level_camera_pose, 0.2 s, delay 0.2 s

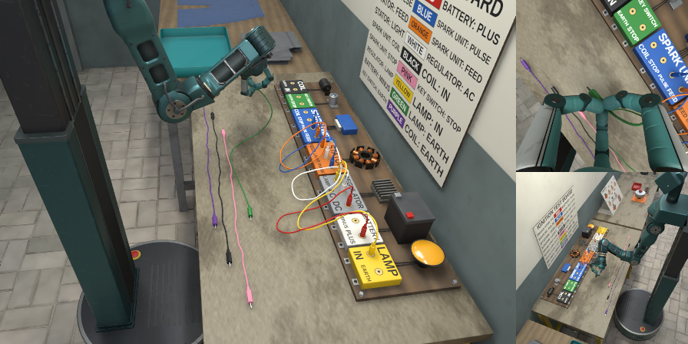R 4 608 1111, 13 94 32, 57 20 -80, 1, tips 0 -6 133, 9 5 137, -9 5 137. Base. Camera 755, 2 65 76, 100 -3 0
R501652528513594532557520420001t500500500i500500500m500500500 B500500500

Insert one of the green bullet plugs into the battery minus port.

R511651508540588526560496420000t500508495i483490485m517490485
